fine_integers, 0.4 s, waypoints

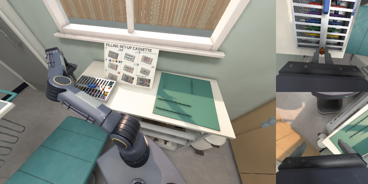R 412 -166 310, 0 0 -100, 0 100 0, 110. L -34 794 77, 0 0 -100, -79 -61 0, 17. Base. Head 52 52. Camera 18 61 621, 39 48 -78, 78 -62 0
41225,-16646,30959,-8,-31400,12,11000,-3395,79409,7661,28174,-13892,-22,1701,0,0,0,8993,9011

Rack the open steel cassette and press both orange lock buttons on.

41222,-16625,30963,-8,-31406,15,11000,-3354,79387,5846,28180,-13891,-16,792,4,-6,0,8991,9011
